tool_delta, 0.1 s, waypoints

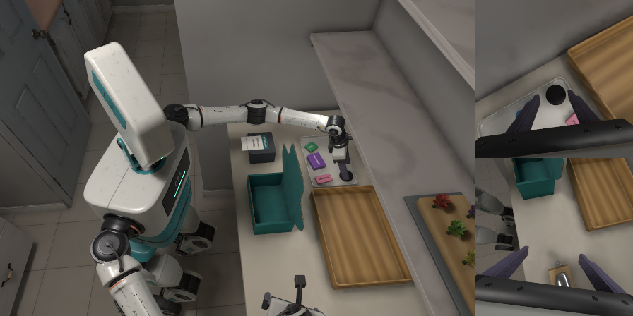R 162 947 181, 11 93 34, 96 0 -29, 128. L 467 1040 721, 40 91 -12, -29 0 -96, 71. Base. Camera 1089, 1 80 60, 100 -1 0

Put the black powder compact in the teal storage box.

R500499501500500501500 L496502523500500500500 B500500500
